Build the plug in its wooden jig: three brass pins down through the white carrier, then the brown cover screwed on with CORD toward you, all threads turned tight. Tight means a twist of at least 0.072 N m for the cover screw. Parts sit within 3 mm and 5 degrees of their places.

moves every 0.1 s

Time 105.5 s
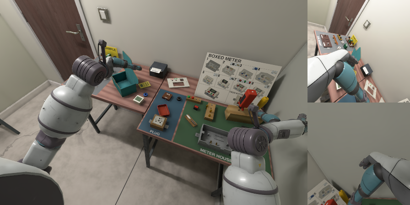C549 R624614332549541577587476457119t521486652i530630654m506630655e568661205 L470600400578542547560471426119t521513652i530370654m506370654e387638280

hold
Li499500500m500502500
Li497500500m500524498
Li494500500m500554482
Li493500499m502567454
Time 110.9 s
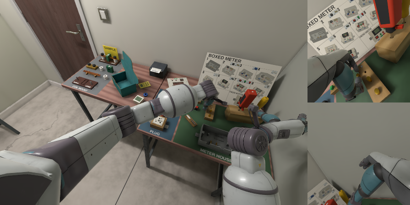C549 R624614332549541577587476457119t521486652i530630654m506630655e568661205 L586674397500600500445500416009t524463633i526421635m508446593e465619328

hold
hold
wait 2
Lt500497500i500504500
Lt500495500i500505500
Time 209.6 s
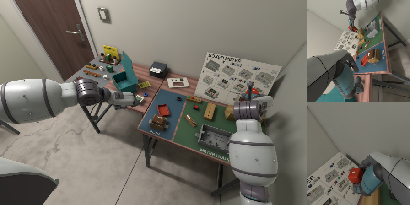C549 R627634377514553583599500483036t522529653i530585654m506586654e582656233 L466644371503591542402512481008t524462633i526422635m509446593e343570291

R500509499
R500503500
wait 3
R500500500t502514497i500491498m500496499
Rt499500500i500499500m500499500
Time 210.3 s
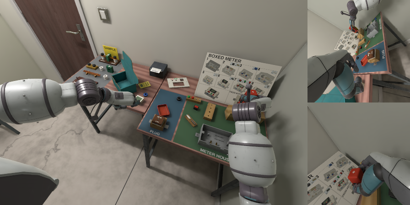C549 R627636377514553583599500483037t522528653i530585654m506586654e582657232 L466644371503591542402512481008t524462633i526422635m509446593e343570291

Rt500499500i500501500m500501500
hold
Rt500501500i500501500m500501500
Rt500500499i500501500m500501500 L500500500
Rt500496500i500505500m500505500
Rt500492500i500510500m500510500
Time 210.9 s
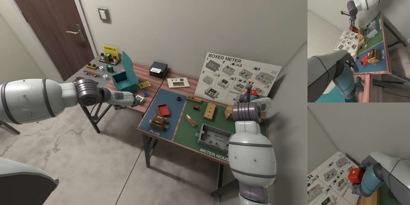C549 R627636377514553583599500483041t521526653i530588655m506588654e582657232 L466644371503591542402512481008t524462633i526422635m509446593e343570291

Rt500490500i500512500m500511500
Rt500493500i500507500
Rm500503500
Rt500499500
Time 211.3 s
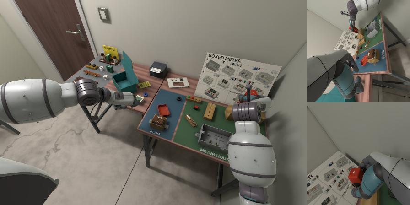C549 R627636377514553583599500483063t521516653i530599655m506599654e582657232 L466644371503591542402512481008t524462633i526422635m509446593e343570291

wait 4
Lt500501501i499498503
Lt500509510i497488512
Lt500527519i495469519
Lt500540518i497458514
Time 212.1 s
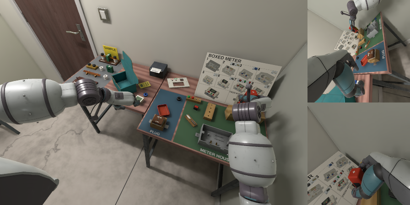C549 R627636377514553583599500483063t521516653i530599655m506599654e582657232 L466644371503591542402512481036t524479649i522399652m509446593e343570291

Lt499540509i499465505
Li501483499
Lt498512498i500493498
Lt498505498
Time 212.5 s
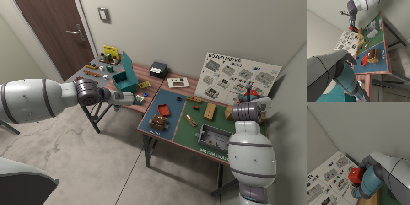C549 R627636377514553583599500483063t521516653i530599655m506599654e582657232 L466644371503591542402512481082t523512653i522372653m509446593e343570291

hold
Li500499500
Lt500501500
R499499497 L500500500500499500500t500492502i500510502
